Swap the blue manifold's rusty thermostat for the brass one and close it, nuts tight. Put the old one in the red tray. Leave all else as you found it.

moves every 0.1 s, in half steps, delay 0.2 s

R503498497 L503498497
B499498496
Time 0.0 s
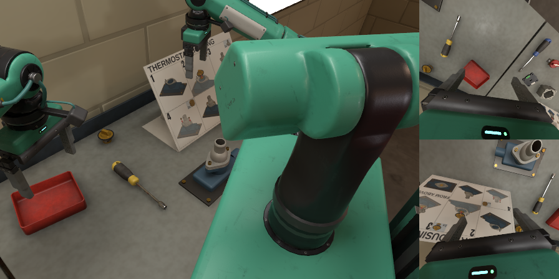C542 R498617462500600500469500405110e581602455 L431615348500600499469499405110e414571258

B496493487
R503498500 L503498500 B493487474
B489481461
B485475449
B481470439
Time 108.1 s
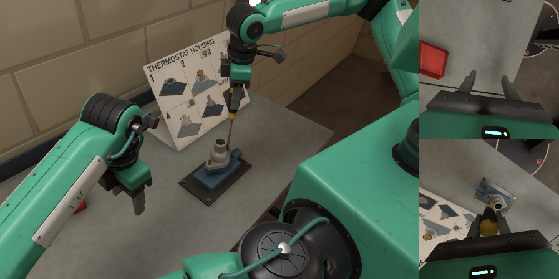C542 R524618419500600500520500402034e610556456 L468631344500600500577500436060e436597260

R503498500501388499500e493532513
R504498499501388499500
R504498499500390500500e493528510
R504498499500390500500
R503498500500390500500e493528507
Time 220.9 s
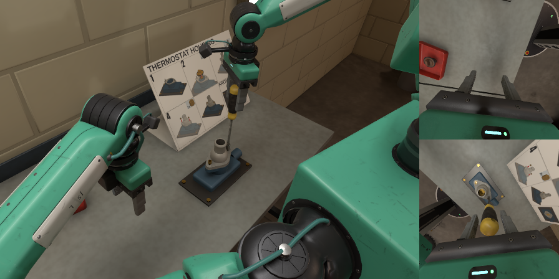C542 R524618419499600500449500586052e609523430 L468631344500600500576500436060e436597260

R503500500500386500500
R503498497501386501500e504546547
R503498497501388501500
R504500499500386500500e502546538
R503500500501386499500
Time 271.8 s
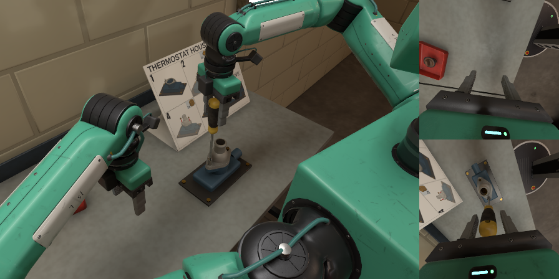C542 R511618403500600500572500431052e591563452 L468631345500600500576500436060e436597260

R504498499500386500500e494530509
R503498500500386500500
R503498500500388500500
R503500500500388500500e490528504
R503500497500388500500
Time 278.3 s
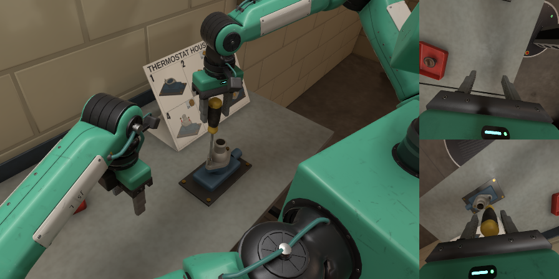C542 R511618403500600500425501434053e594547445 L468631344500600500576500436060e436597260

R501500499500388500500e490538518
R501500499500388500500
R504498499501388499500e492536514
R504498499501388499500
R503498500500386500500e490538513
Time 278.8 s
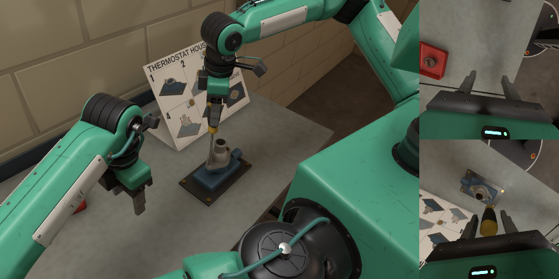C542 R511618403500600500518500402053e592557450 L468631344500600500576500436060e436597260

R503500500500386500500
R503500500500388500500e492530509
R501498499500388500500
R503498497500388500500
R504500499500386500500e492528506
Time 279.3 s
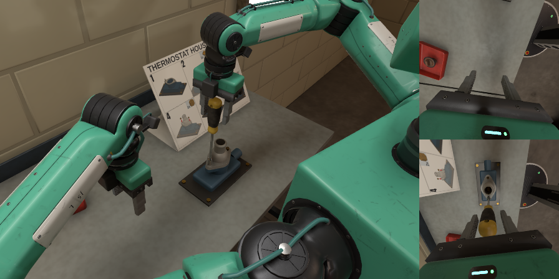C542 R511618403500600500594500465053e590566453 L468631344500600500576500436060e436597260

R503500500500388500500
R503498500501388499500
R504498499500388500500e490530504
R504498499500388500500
R503498500500388500500e494522503
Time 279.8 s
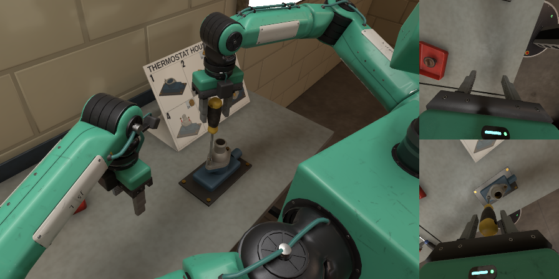C542 R511618403501600500578499563053e588574454 L468631344500600500576500436060e436597260

R503500500500394500500
R501498499500432500500
hold
hold
R504498499500500500460
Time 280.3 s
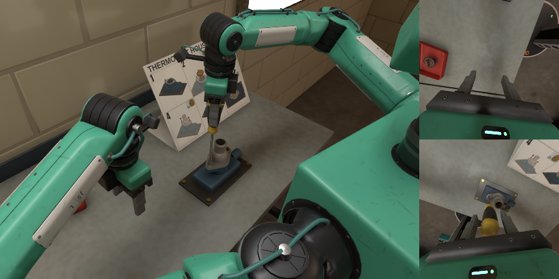C542 R511618403500600500507500600053e587578455 L468631344500600500576500436060e436597260

R504498499500500500460
R503498500500500500460
R503500500501500501490
R503500500501508501490
R503500500500546503490e501490499
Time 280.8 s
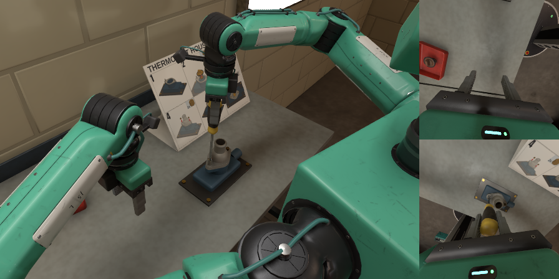C542 R511618403501600500507500600033e587578455 L468631344500600500576500436060e436597260

R503500500499588501500
R503500500501608501500e506476497
R503498500501612501500
R503498500501614501500e506472494
R503498500500612500500
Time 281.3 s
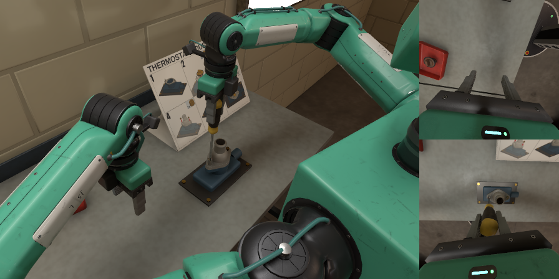C542 R511618403500600500565500576033e588574455 L468631344500600500576500436060e436597260

R504498501501612499500e503470492
R504498501501612499500
R506498500501612499500e504468490
R506498500501612499500
R506498500501614499500
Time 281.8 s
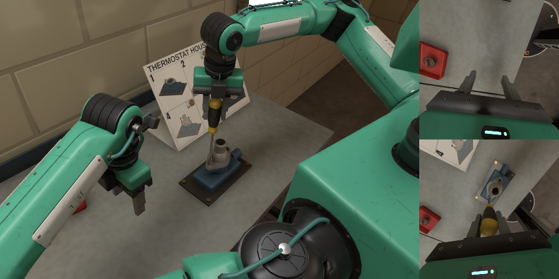C542 R511618403499600499599501483033e591566453 L468631344500600500576500436060e436597260

R504498501500612497500e500466486
R504498501500612497500
R506498500500612497500e500464483
R504498499500612497500
R504498499499612499500e501464482
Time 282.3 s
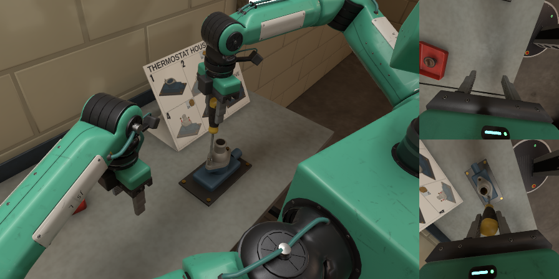C542 R511618403499600500536501407033e592557450 L468631344500600500576500436060e436597260

R504498499500612500500
R504498499500614500500e503462477
R504498499499612499500
R504498499499612499500e501460473
R504498499500612500500
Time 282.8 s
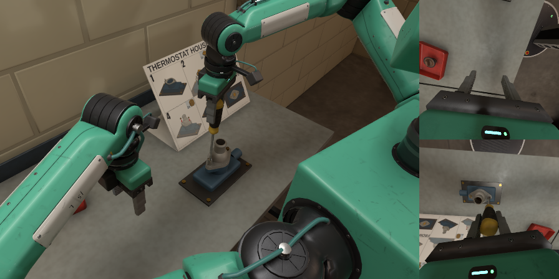C542 R511618403499600500438500422033e594547445 L468631344500600500576500436060e436597260

R504498499500612500500
R504498501500614500500e500458466
R504498501500614500500
R503498500501612499500e496454456
R504498499501612499500
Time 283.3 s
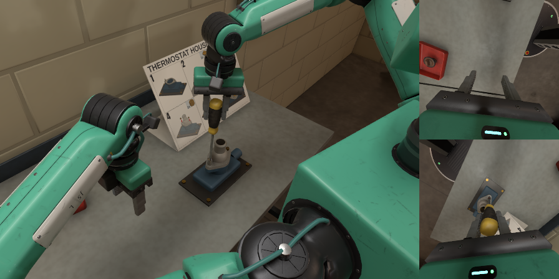C542 R511618403499600499401500513033e595536437 L468631344500600500576500436060e436597260

R506496500501614499500e494456449
R506496500501604499500e493454442
R504496501501566499500
R503496500501526499500
R504498501
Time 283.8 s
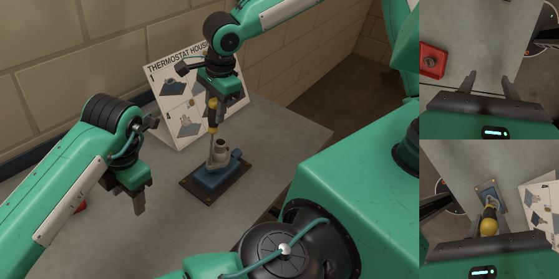C542 R511618403500600500455500589033e594525424 L468631344500600500576500436060e436597260

hold
R506498500501498499519
hold
hold
hold
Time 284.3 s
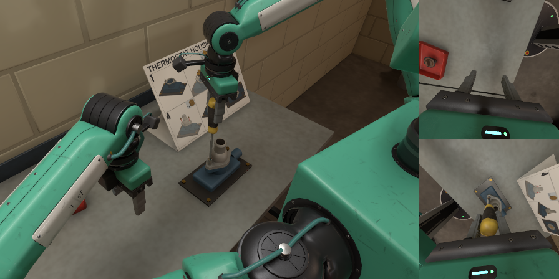C542 R511618403500600500459500591048e594525424 L468631344500600500576500436060e436597260

R503498500500492500500
R503498500500454500500e497518520
R503500500500414500500
R503500500500392500500e499544550
R503500500500388500500
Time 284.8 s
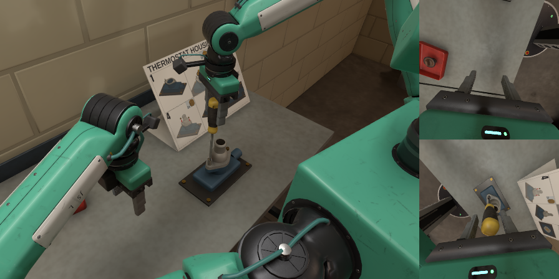C542 R511618403500600500440500580052e594528428 L468631344500600500576500436060e436597260

R503498497500388500500e496546544
R503498497500388500500
R504498499500388500500e494546537
R503500500500388500500
R503500500501388499500e492544528
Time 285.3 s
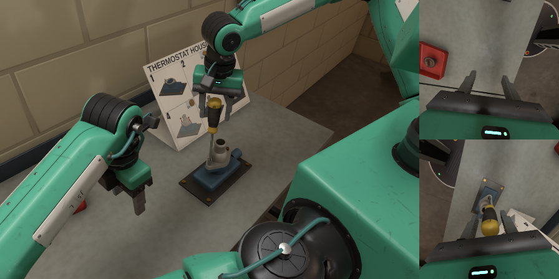C542 R511618403500600500401500490052e594540440 L468631344500600500576500436060e436597260

R503500500501386499500
R503498500500388500500e493542524
R503500500500388500500
R504500499500390500500e490540518
R503500497501388499500
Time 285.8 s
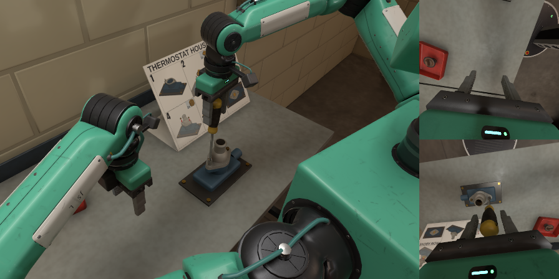C542 R511618403500600500458500409052e593551447 L468631344500600500576500436060e436597260

R501498499501388499500e492534514
R503498500500388500500
R504498499500388500500e493536513
R504500499500386500500
R503498500501388499500e489532509
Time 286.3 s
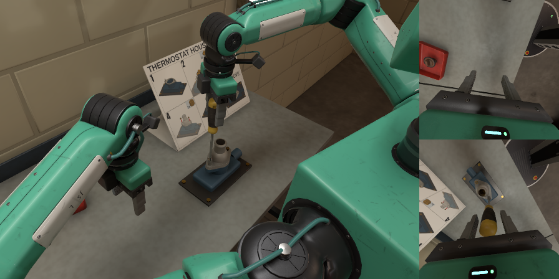C542 R511618403500600500556500417052e591561451 L468631344500600500576500436060e436597260

R503498500501388499500
R503498497500388500500e489530506
R504500499500386500500
R503500500500386500500e492528506
R503500500500388500500
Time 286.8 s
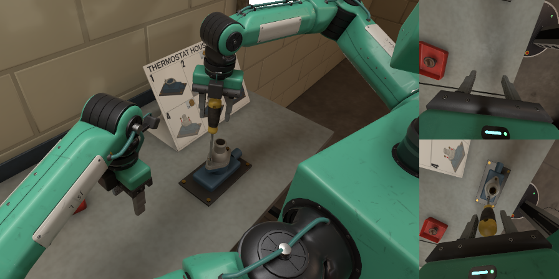C542 R511618403500600500600500506052e589570454 L468631344500600500576500436060e436597260

R501498499500388500500e492524503
R504498499500388500500
R503498500500388500500
R503500500500396500500e494522503
R501498499500432500500
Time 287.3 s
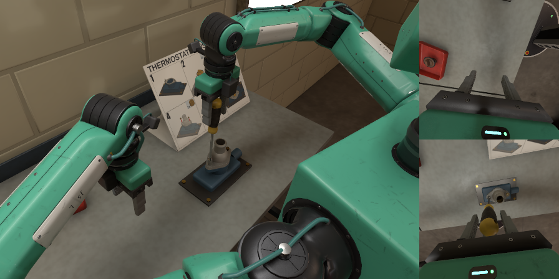C542 R511618403500600500546500589052e588577455 L468631344500600500576500436060e436597260

R504498499
R504498499
R503498500500500500460
R503498500500500500460
R504498499500500500460
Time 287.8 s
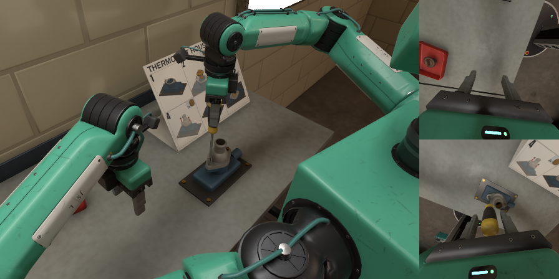C542 R511618403500600500507500600052e587578455 L468631344500600500576500436060e436597260

R504498499500500500471
R503498500500508500500
R503498500500546500500
R503498500500588500500
R504498499501608501500e504476496
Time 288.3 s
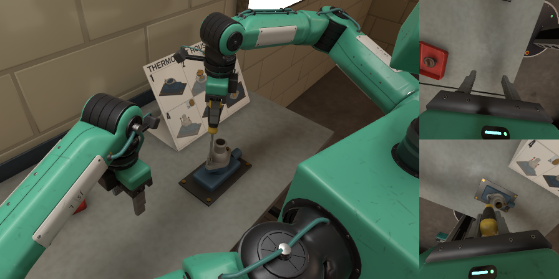C542 R511618403500600500513500599030e587577455 L468631344500600500576500436060e436597260

R504498499501612501500
R503498500500612500500e504470493
R503498500500612500500
R504498501501612499500
R506498500501612499500e503472492
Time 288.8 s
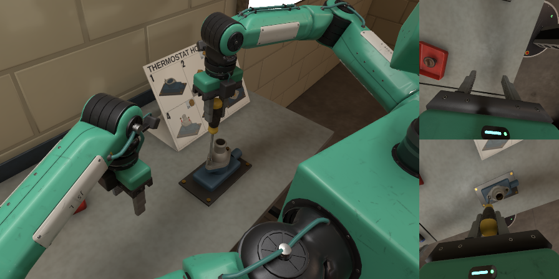C542 R511618403499600500590501543030e589571454 L468631344500600500576500436060e436597260

R504498501501614499500
R506498500501612499500e503466489
R506498500500612497500
R506498500500612497500e501468487
R506498500500612497500
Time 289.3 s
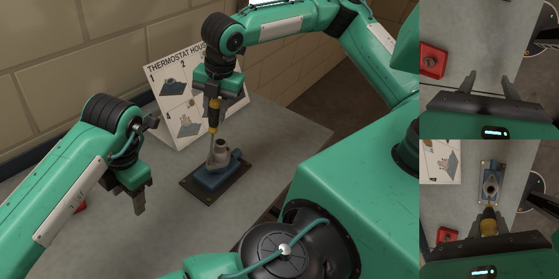C542 R511618403499600500583501445030e591563452 L468631344500600500576500436060e436597260

R504498499499612499500e501466484
R504498499500612500500
R504498499500614500500e501464482
R503498500499614499500
R503498500499612499500e500462477
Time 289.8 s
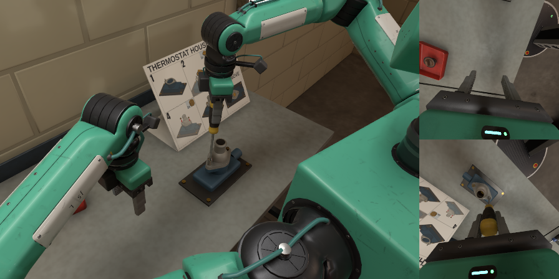C542 R511618403499600501495501400030e593553448 L468631344500600500576500436060e436597260

R504498499500612500500
R504498499500612500500e503458472
R504498499500612500500
R504498501500612500500e498458467
R504498501500614500500
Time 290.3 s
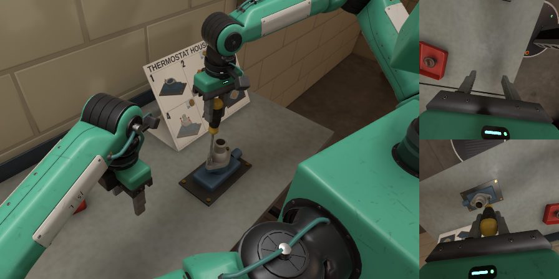C542 R511618403499600500412499453030e594543442 L468631344500600500576500436060e436597260

R504498501500614500500e496458462
R504498499501612499500
R504498499501612499500e494456452
R506496500501612499500
R506496500501604499500e491456443
